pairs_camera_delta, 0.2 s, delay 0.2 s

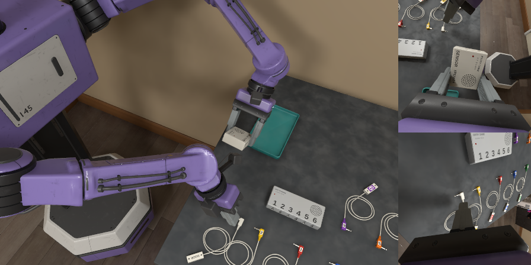R 83 212 725, 41 70 58, 76 8 -64, 0. L 114 8 806, -31 87 39, -85 -43 30, 60. Camera 762, 1 -58 -82

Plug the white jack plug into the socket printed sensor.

R: position x=+33 y=+25 z=+21 rotation rx=-2.8 ry=+4.1 rz=-3.1 | L: position x=+0 y=+0 z=+0 rotation rx=+0.0 ry=+0.0 rz=+0.0 grip=-10
